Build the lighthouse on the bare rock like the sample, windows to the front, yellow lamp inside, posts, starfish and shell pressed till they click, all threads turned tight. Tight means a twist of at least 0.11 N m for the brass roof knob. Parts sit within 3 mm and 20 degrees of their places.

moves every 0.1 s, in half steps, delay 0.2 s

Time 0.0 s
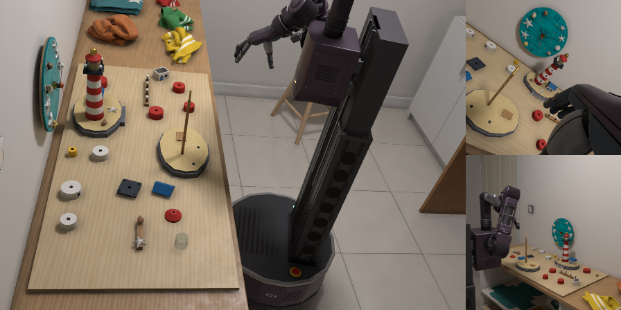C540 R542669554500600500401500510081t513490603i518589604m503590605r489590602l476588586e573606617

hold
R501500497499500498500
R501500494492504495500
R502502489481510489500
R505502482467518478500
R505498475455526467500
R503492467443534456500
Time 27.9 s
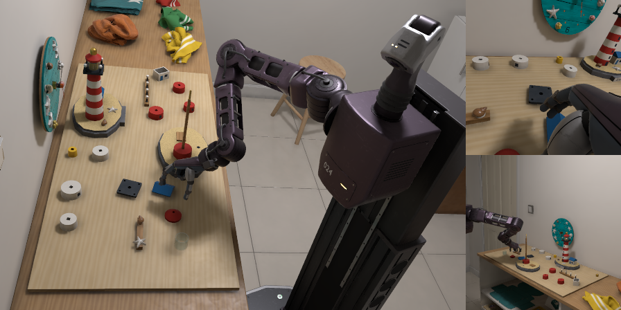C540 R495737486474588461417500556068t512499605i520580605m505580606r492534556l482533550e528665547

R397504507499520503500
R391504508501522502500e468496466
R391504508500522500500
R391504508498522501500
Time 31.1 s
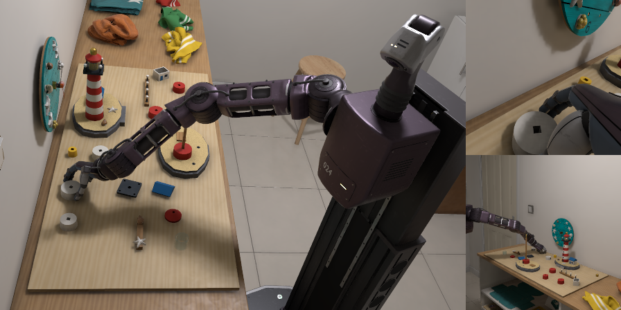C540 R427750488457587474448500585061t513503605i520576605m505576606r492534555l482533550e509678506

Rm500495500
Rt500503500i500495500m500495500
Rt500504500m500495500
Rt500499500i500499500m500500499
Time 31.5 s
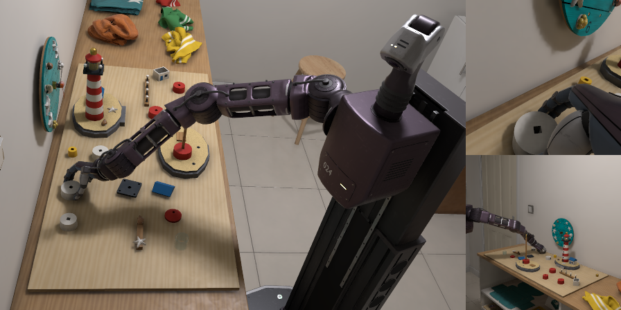C540 R427750488457587474448500585052t513506605i520571605m505571606r492534556l482533550e509678506

Rt500504500i500499500m500499499r500500499
Rt500510500i499497500m500497499r500500498l500500498
Rt501514499i499495499m500494499r500500497l501500498
Rt501512499
Rt501512499i500493500m500493499r500500498l501500498
Rr500500498
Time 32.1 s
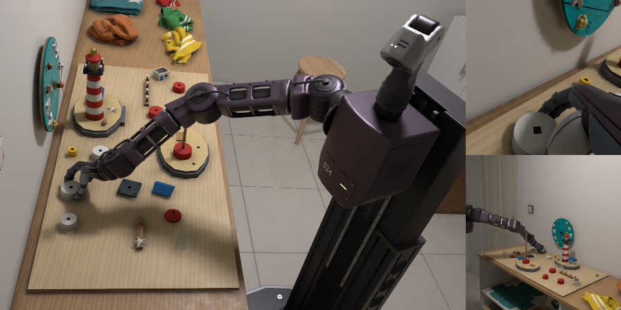C540 R427750488457587474448500585049t513508605i520570605m505570605r492534554l482533549e509678506

Rr500500498l500500498
Rt500512499r500500498l500500498
R502490499
R502478499r500500498l500501498
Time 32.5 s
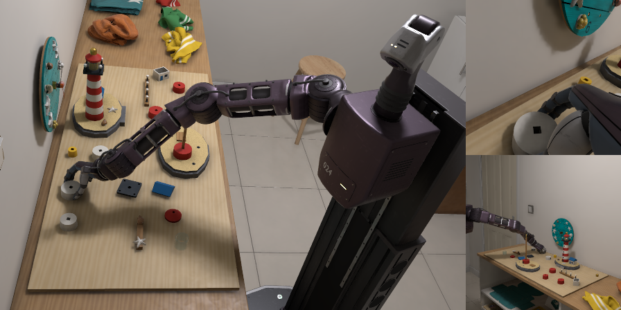C540 R427750488457587474448500585049t513508605i520569606m505569605r492534552l482533547e509678506

R505458497500498500500
R510438493500496500500e495454537
R520418487500488500500i499494499r500501498l500501499e498440552
R532408477500480500500
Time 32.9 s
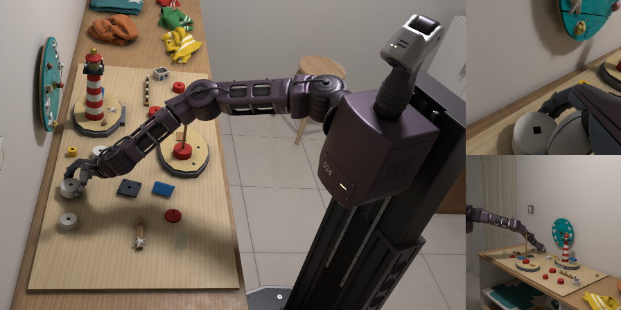C540 R427747488457587474448500585049t513507605i520569606m505569605r492534549l482534544e509675509

R543400467500472500500
R549398461500466500500
R551396457500464500500
R551396457500464500500r500501499l500500499e522450552
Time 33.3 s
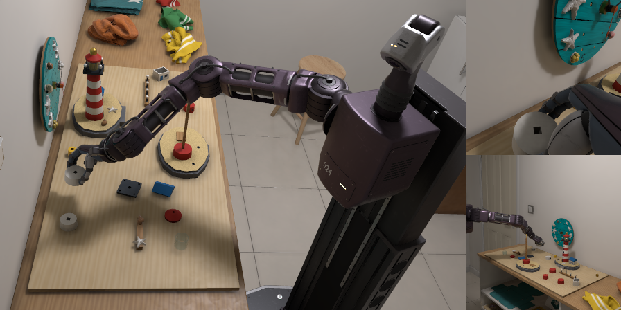C540 R433727483461587468436500577049t513507605i520569605m505569605r492534548l482535543e510661523

R551396457500464500500e519450545
R551398457499464498500
R551398457499464498500
R549398459500466500500
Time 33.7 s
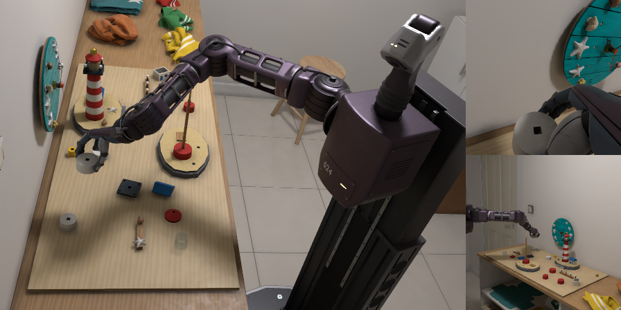C540 R443707475470587460419499559049t513507605i520569605m505569605r492535547l482535543e515652532

R548404460500466500500
R544412462500470500500
R535428470500476500500
R525450479500482500500e507482507
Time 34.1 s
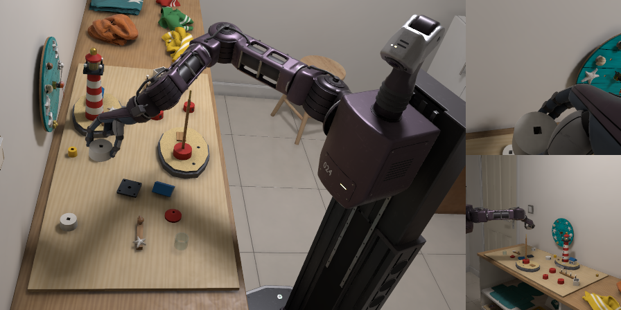C540 R452690468479587455409500542049t513507605i520569605m505569605r492535547l482535542e517647536

R513472487e503484501
hold
hold
hold
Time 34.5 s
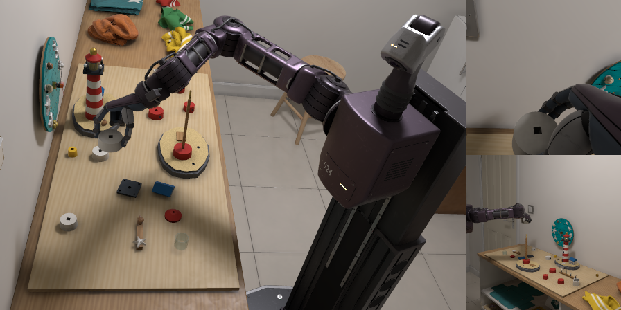C540 R457679463485587452405500530049t513507605i520569605m505569605r492535547l482535542e518644537

B499499499
B494496493
R504498500 B484489480
B472480466
